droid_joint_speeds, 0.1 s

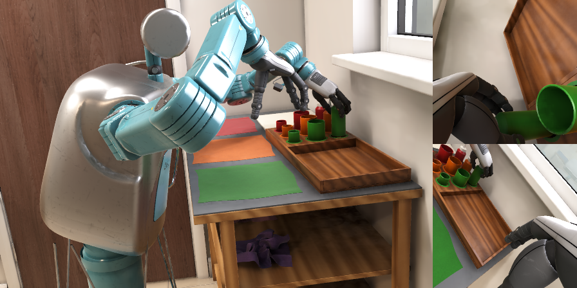R joints 136 58 -70 125 100 -86 42, 480 -180 218, 0 0 -100, 87 50 0, 96, tips 15 -12 123, 21 106 124, 4 106 125. L joints 98 43 -55 104 59 -77 -14, 683 198 112, 44 29 -85, -56 83 0, 34, tips 16 -21 124, 22 -69 125, 4 -71 126. Torso joints 71. Base. Camera 405 -1194 442, -6 96 -28, 100 4 -9

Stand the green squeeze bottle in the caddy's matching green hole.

[0.00, 0.00, 0.00, 0.00, 0.00, 0.00, 0.00, 0.00, 0.000, 0.000, 0.000, 0.000, 0.000, 0.000, 0.000, 0.000, 0.000, -0.04, 0.02, -0.01, 0.06, -0.03, 0.02, 0.03, 0.80, 0.000, 0.000, 0.000, 0.000, 0.000, 0.000, 0.000, 0.000, 0.000, 0.000, 0.000, 0.000, 0.00]
